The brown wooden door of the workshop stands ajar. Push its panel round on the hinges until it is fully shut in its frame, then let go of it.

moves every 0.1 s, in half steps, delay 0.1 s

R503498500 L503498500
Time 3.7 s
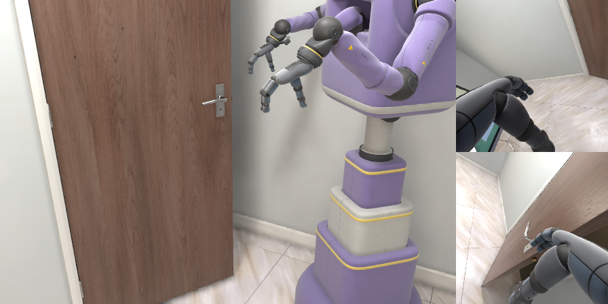C521 R536584711500600500403500474083t517489604i526592607m507592607e612531770 L533567506499600500597501525083t517511604i526408607m507408607e616562532

R494494489500502503500
R481488472501506507500
R470486462503508510500e459526484
R468484459503508513500e471568467 L502498499
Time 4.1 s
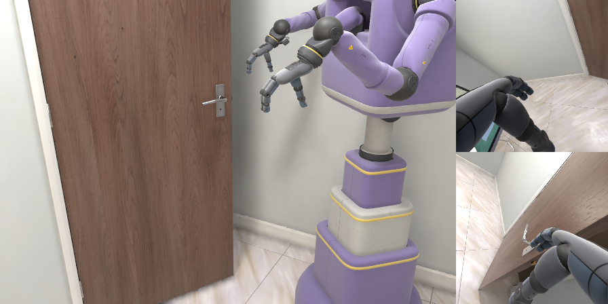C521 R532583707497600500403497477083t517489604i526592607m507592607e608531769 L534567506500600500597500525083t517511604i526408607m507408607e616562532

R468484456503508513500e477596452
R463484450501510514500e469600438
R451480437501512517500e451592424
R441476427503514520500
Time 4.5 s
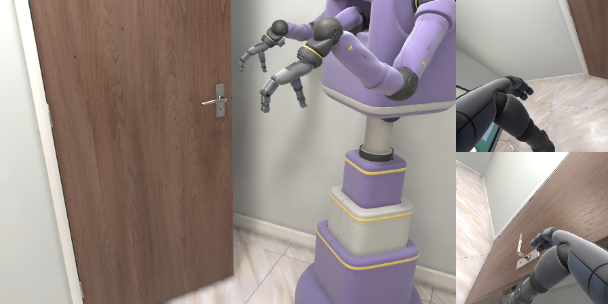C521 R524580697487599502402487484083t517489604i526592607m507592607e602548760 L534567506500600500597500525083t517511604i526408607m507408607e616562532

R438476424504514522500
R439476426503514520500
R442476429503514520500
R448478437502512519500
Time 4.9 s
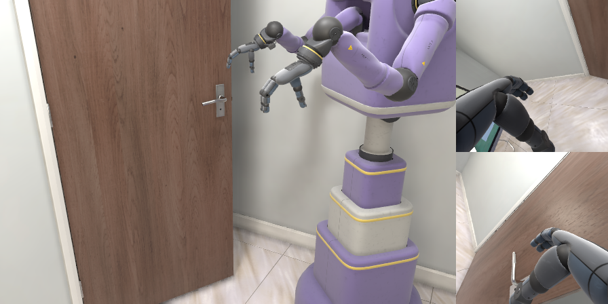C521 R509575681473596507404473494083t517489604i526592607m507592607e589563740 L533567506500600500597500525083t517511604i526408607m507408607e616562532

R458482449502510516500
R473488465501506512500
R491494485
R499496498
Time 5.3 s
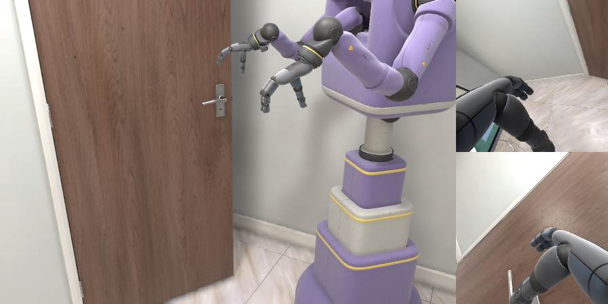C521 R501572671464593510407464500083t517489604i526592607m507592607e581567725 L533567506500600500597500525083t517511604i526408607m507408607e616562532

R502498503500500500500
hold
hold
R503502500 L503502500
R503510500e501518492 L501510502e500510497
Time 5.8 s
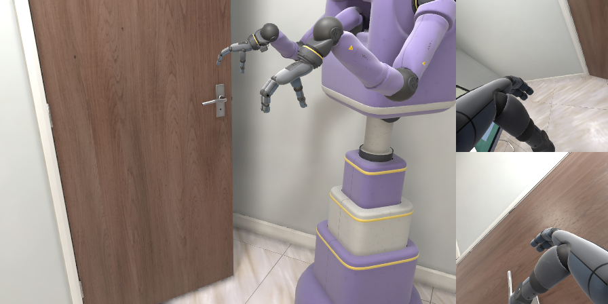C521 R501572671464593510407463500083t517489604i526592607m507592607e581567725 L534567506500600500597500525083t517511604i526408607m507408607e616562532

R503518500e503530488 L501518502e499518496
R503524500e503536488 L503522500e499524496
R501526502e501540489 L503526500e499530496
R503534500e501546489 L503534500e499538496
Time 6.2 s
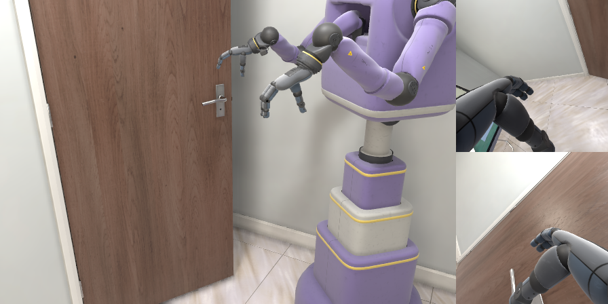C521 R501576671464593510407464500083t517489604i526592607m507592607e582572723 L533571506500600500597500525083t517511604i526408607m507408607e616566531

R503540500e503550488 L503540500e499542496
R501546502e506552488 L503546500e500544497
R501552502e507552489 L503552500e502546499
R503548500e505550491 L501548502e502544499
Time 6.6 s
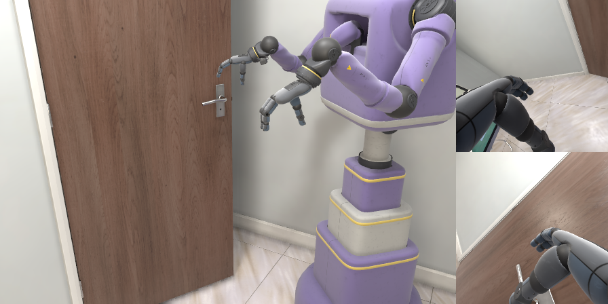C521 R501586671464593510407463500083t517489604i526592607m507592607e583583721 L534581506500600500597500525083t517511604i526408607m507408607e617575530

R503540500e501546492 L501540502e498540497
R503536500e499544493 L501536502e498540497
R501538502e499544493 L503536500e498540497
R501538502e499546493 L503538500e498540497
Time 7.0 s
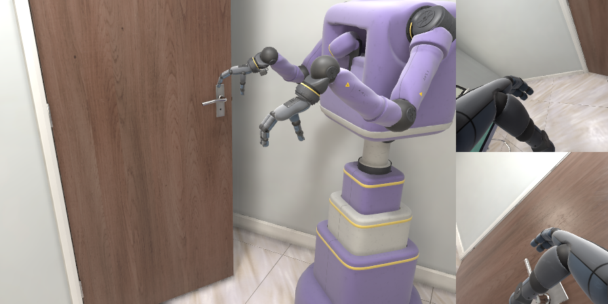C521 R501596671464593510407463500083t517489604i526592607m507592607e584594720 L533591506500600500597500525083t517511604i526408607m507408607e617584530

R504536502e498546494 L503536500e498540497
R503538500e498546494 L501538502e498542497
R503542500e499546493 L501540502e498542497
R501542502e499546493 L503540500e498542497
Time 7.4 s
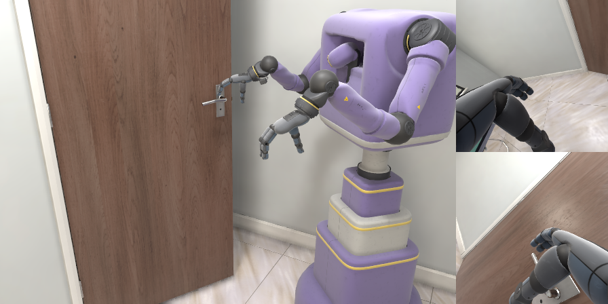C521 R501604671464593510407463500083t517489604i526592607m507592607e584604719 L533600506500600500597500525083t517511604i526408607m507408607e617594529

R501536502e498544494 L503536500e496542498
R501534502500500500500e495544494 L503534500e495540496
R503540500e498546494 L501538502e496542495
R503542500e498546494 L501540502e496544495
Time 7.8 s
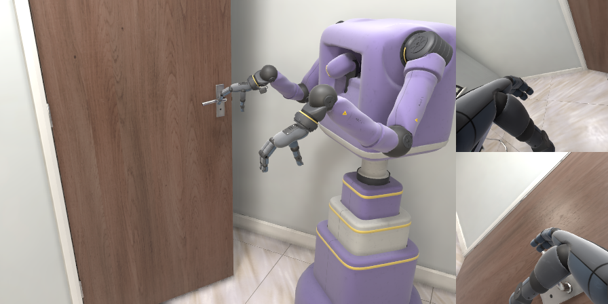C521 R501613671464593510407464500083t517489604i526592607m507592607e584614718 L533609506500600500597500525083t517511604i526408607m507408607e617603528

R503538500e497546492 L501540502e495544496
R501540502e497546492 L503540500e498544497
R501540502e498546494 L503540500e496544495
R503538500500500500500e497546492 L501538502e495544496
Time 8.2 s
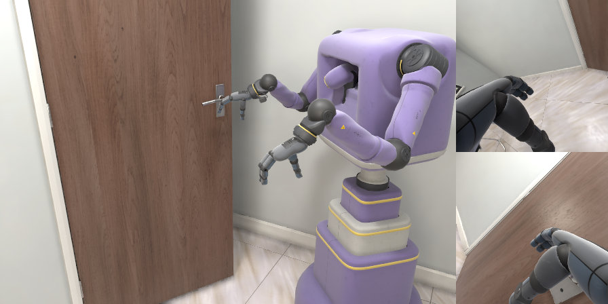C521 R501623671464593510407464500083t517489604i526592607m507592607e585624717 L533618506500600500597500525083t517511604i526408607m507408607e617613528

R503540500e498546494 L501540502e495544496
R501542502e498546494 L503538500e496544495
R501538502e498546494 L503538500e495542494
R503540500e498546494 L503540500e496542495
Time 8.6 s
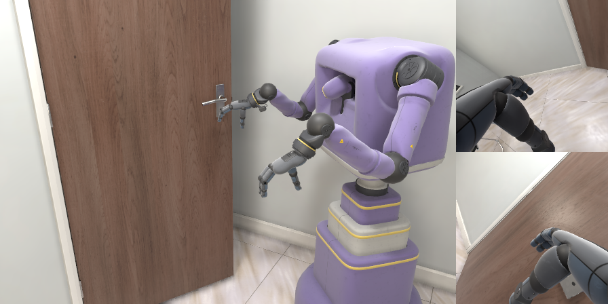C521 R501632671464593510407464500083t517489604i526592607m507592607e585634716 L533627506500600500597500525083t517511604i526408607m507408607e617623527

R501540502e498546494 L503538500e496542495
R501536502e495546494 L501536502e494542495
R503536500e495546494 L501536502e494544495
R503540500e497548492 L501538502e495544494
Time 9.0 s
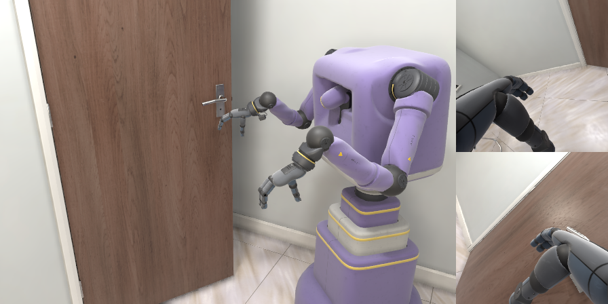C521 R501641671464593510407464500083t517489604i526592607m507592607e584645715 L533636506500600500597500525083t517511604i526408607m507408607e616633526

R501540502e497548492 L503540500e495544494
R501540502e497548492 L503542500e496546495
R501540502e497548492 L503540500e495544494
R503540500e497548492 L503538500e495544494
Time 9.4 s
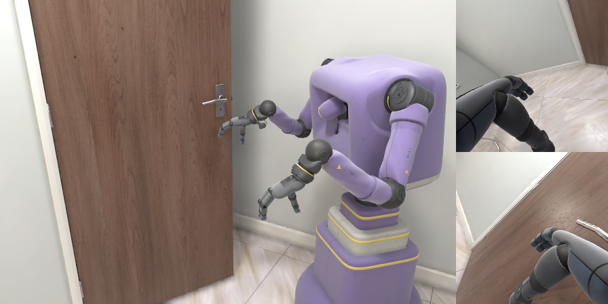C521 R501650671464593510407464500083t517489604i526592607m507592607e584655714 L533646506500600500597500525083t517511604i526408607m507408607e616643524

R503538500e497548492 L501538502e495544494
R501540502e498548491 L501540502e495544494
R501538502e497548490 L501538502e497544492
R503538500e497548490 L504536502e495544491
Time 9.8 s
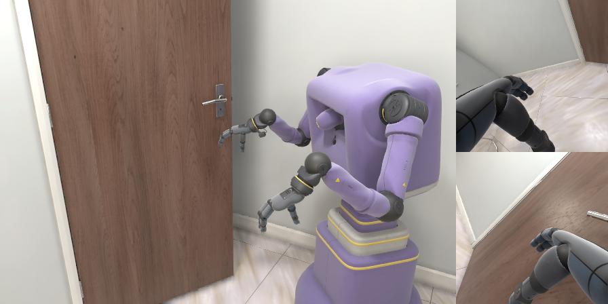C521 R501660671464593510407464500083t517489604i526592607m507592607e584666713 L533655506500600500597500525083t517511604i526408607m507408607e616653523

R503538500e497548490 L503536500e495544491
R503534500e496548488 L503534500e494542489
R501528502e492548486 L501528502e491540489
R501522502e493540488 L501520502e493532491
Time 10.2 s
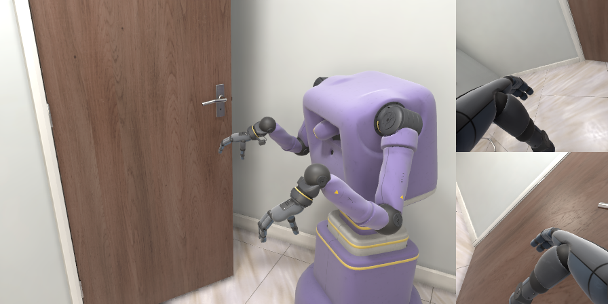C521 R501668671464593510407464500083t517489604i526592607m507592607e584677711 L533663506500600500597500525083t517511604i526408607m507408607e616663521

R501516502e499528488 L503514500e497520492
R503506500e501516489 L503506500e501510494
Re503508490 Le502502496
hold
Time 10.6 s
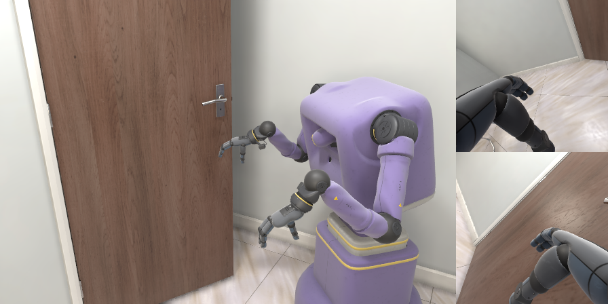C521 R501672671464593510407464500083t517489604i526592607m507592607e584683709 L534667506500600500597500525083t517511604i526408607m507408607e615668519

hold
hold
R501500502 E530500
hold
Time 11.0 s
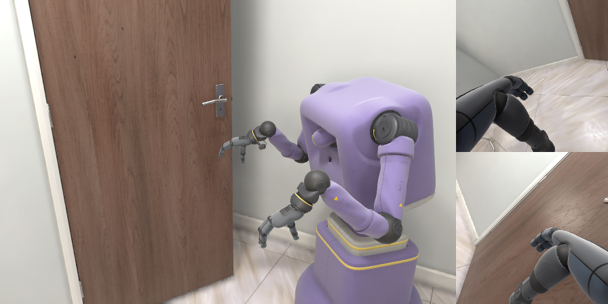C521 R501672671464593510407464500083t517489604i526592607m507592607e584683708 L534667506500600500597500525083t517511604i526408607m507408607e615668518

hold
hold
hold
hold
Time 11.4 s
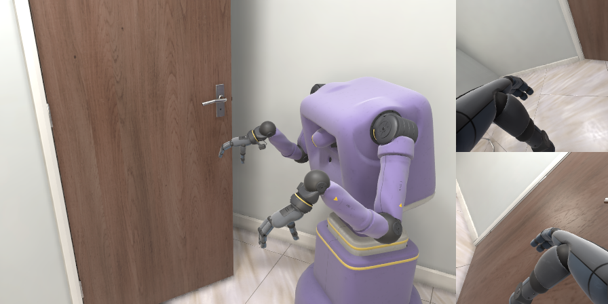C521 R501672671464593510407464500083t517489604i526592607m507592607e584683708 L534667506500600500597500525083t517511604i526408607m507408607e615668518

R501502502e502506492 L503500501
R501514502e508522479 L501514502e502510492
R500530500e509540469 L501530502e504524483
R502546499e511552465 L500544500e506536482
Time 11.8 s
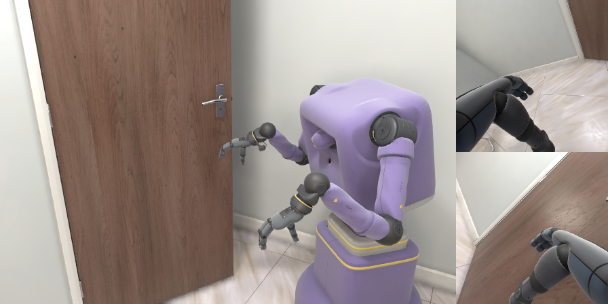C521 R501674671464593510407464500083t517489604i526592607m507592607e585685706 L533670506500600500597500525083t517511604i526408607m507408607e616669518

R500554500499500498500e515556467 L500552500e508540483
R501548502e511550472 L501548502e507538484
R503540501e507546477 L503540501500500500500e502536485
R503538501e505546478 L503536501e500536486
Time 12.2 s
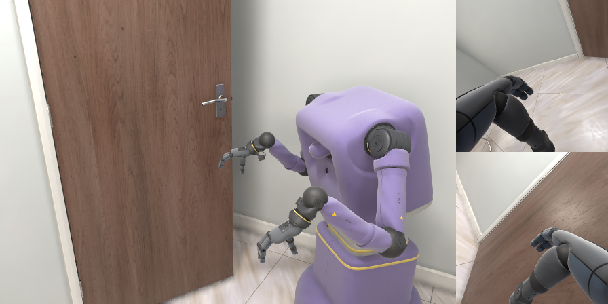C521 R501686671465593510406465500083t517489604i526592607m507592607e589697700 L533681506500600500597500525083t517511604i526408607m507408607e618677514

R503536501e504546476 L503536501e499534484
R501534502501500502500e502546473 L503534501e503532482
R501524502e497546469 L503522501e501528478
R504510502e497532469 L503508501499500503500e499514479
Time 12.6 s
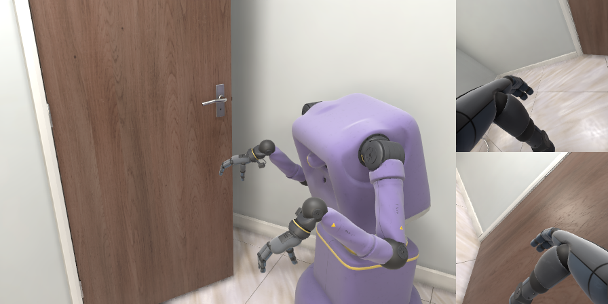C521 R501694671464593510407464500083t517489604i526592607m507592607e590707695 L534689506500600500597500525083t517511604i526408607m507408607e619685510

Re499512479 L501496502e501500487
hold
L502498503
hold
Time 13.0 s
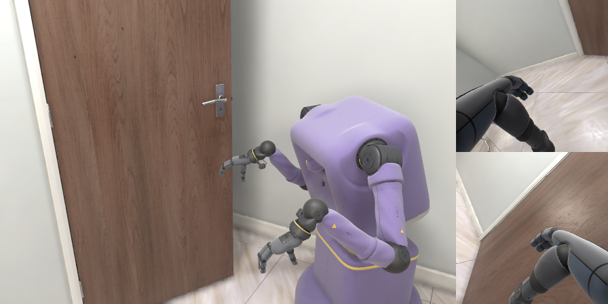C521 R501694671464593510407464500083t517489604i526592607m507592607e590711690 L534689506499600500597501525083t517511604i526408607m507408607e620686507

hold
R497494507501506506500e495500510
R492486517506512513500e491498527
R486482527508518516500e489496535
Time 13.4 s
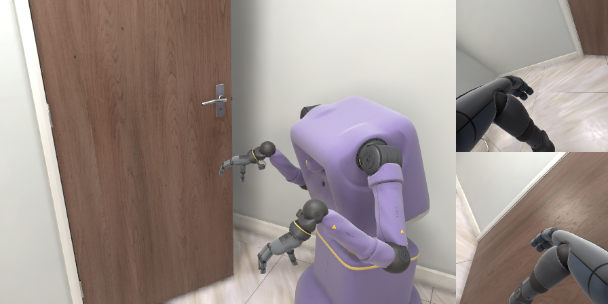C521 R500694672462591512408461502083t517489604i526592607m507592607e590711691 L534690506499600500597501525083t517511604i526408607m507408607e620686508

R482480532508520521500e486496537
R482478535509522522500e486496537
R483476537509522522500e486494537
R489472540509522522500e492494529
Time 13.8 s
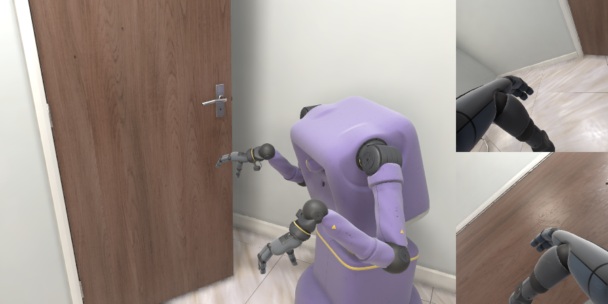C521 R496689679451584525416447513083t517489604i526592607m507592607e588710699 L534690506499600500597501525083t517511604i526408607m507408607e620686508

R494470546509522522500e499498517
R496470550509520522500
R496470554509520522500
R494474551507516519500e506500501
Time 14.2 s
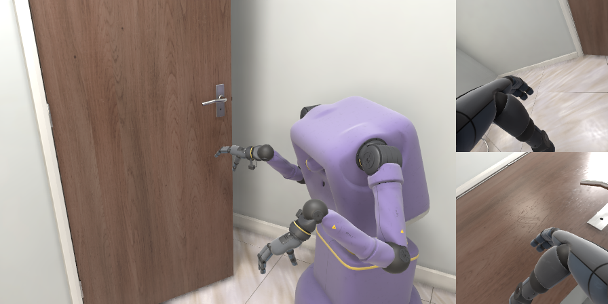C521 R494683689443573538429433521083t517489604i526592607m507592607e587709704 L534690506499600500597501525083t517511604i526408607m507408607e620686508

R490482541506512513500e503502498
R494490525503508508500
hold
R502498503
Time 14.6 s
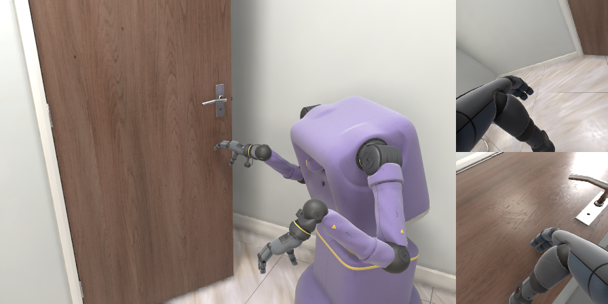C521 R492680697440566545437426525083t517489604i526592607m507592607e588709705 L534690506499600500597501525083t517511604i526408607m507408607e620686508

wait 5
R501496502
hold
hold
R497496514502502503500
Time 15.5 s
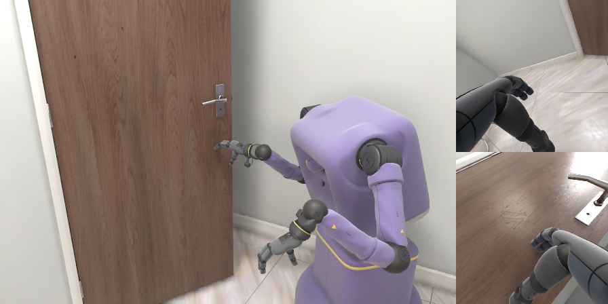C521 R492680697440566545437426525083t517489604i526592607m507592607e588709705 L534690506499600500597501525083t517511604i526408607m507408607e620686508

R491494527504506507500
R486496535503506508500
R480496540501508506500
R476498545501508506500
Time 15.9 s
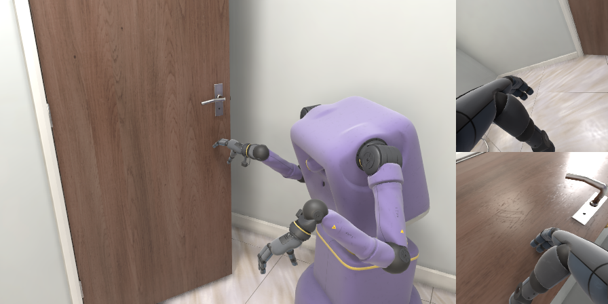C521 R490679702439563549441423525083t517489604i526591607m507591607e588708706 L534690506499600500597501525083t517511604i526408607m507408607e620686508

R470500550503506508500m500501500
R463500558501506509500e479490527
R459500563501506509500e475490528
R458500564503506508500e473490524
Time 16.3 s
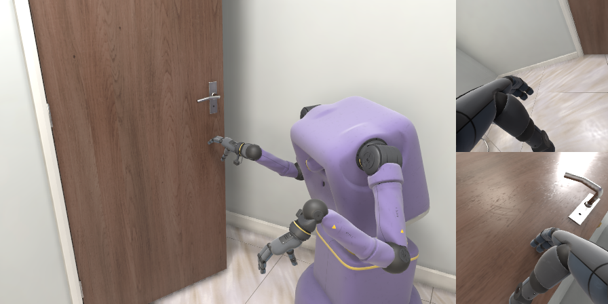C521 R482679713438558553447420527083t517489604i526591607m507591607e585707711 L534690506499600500597501525083t517511604i526408607m507408607e620686508

R455502561501504506500e472488520
R454500559500504507500e469486519
R454500559500502507500
R453500557
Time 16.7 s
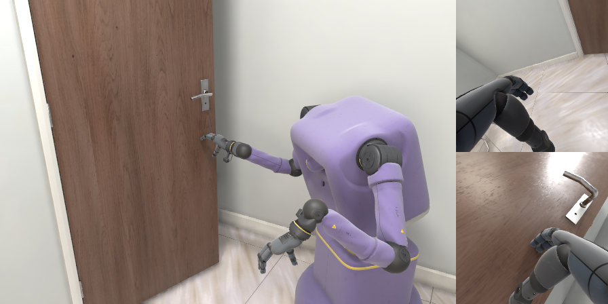C521 R472680727437555555452417528083t517489604i526592607m507592607e580704716 L534690506499600500597501525083t517511604i526408607m507408607e620686508

R453498557500500504500
R452498556500500504500
R450498555500500504500
R448498553499498503500
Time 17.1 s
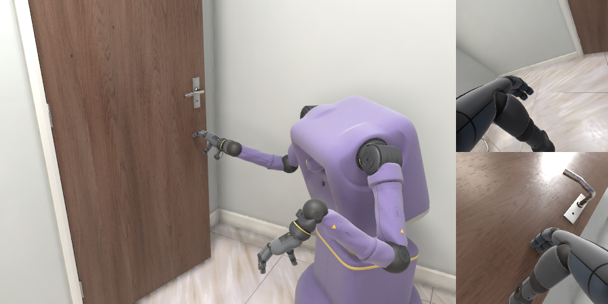C521 R461680739435552556455415527083t517489604i526592607m507592607e573701719 L534690506499600500597501525083t517511604i526408607m507408607e620686508

R447498552498498504500e455476519
R449498551
R450498548498496501500
R450496545
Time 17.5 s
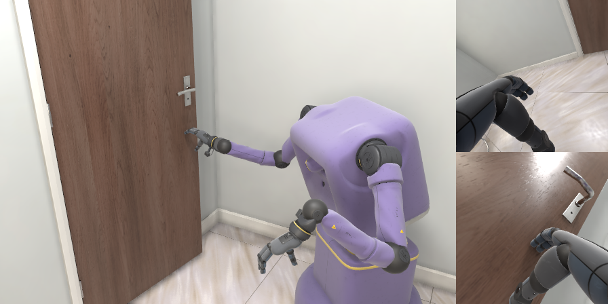C521 R449680750434551554456414527083t517489604i526592607m507592607e563696723 L534690506499600500597501525083t517511604i526408607m507408607e620686508

R453496541497496499500
R457496536497494499500
R459496533497494499500
R461496529499496498500
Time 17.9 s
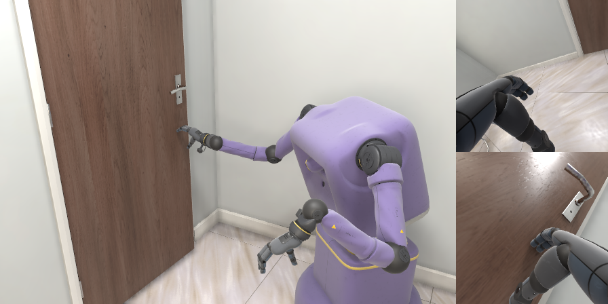C521 R438680758432553551455415527083t517489604i526592607m507592607e554690725 L534690506499600500597501525083t517511604i526408607m507408607e620686508

R466496526499496498500
R470496524498496497500
R473494521496496498500
R471500521
